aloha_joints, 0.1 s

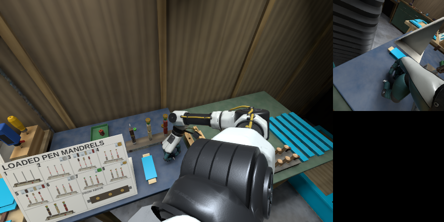R joints -26 62 93 104 -66 -81, 208 -418 820, -19 8 -98, 34 94 1, 13, tips 18 27 107, 17 66 108, 6 44 74, -10 40 66, -22 39 60. Torso joints 447. Base. Head -58 45. Camera 33 -75 1552, 38 -60 -71, -85 -53 0
[-0.455, 1.084, 1.625, 1.807, -1.156, -1.420, 0.13, 0.018, 0.027, 0.107, 0.017, 0.066, 0.108, 0.006, 0.044, 0.074, -0.010, 0.040, 0.066, -0.022, 0.039, 0.060, 0.447, 0.000, 0.000, 0.000, -1.009, 0.782]

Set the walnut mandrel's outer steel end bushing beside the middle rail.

[-0.438, 1.056, 1.602, 1.783, -1.176, -1.429, 0.13, 0.018, 0.027, 0.106, 0.018, 0.067, 0.108, 0.006, 0.044, 0.073, -0.010, 0.040, 0.066, -0.021, 0.039, 0.059, 0.447, 0.000, 0.000, 0.000, -1.009, 0.782]
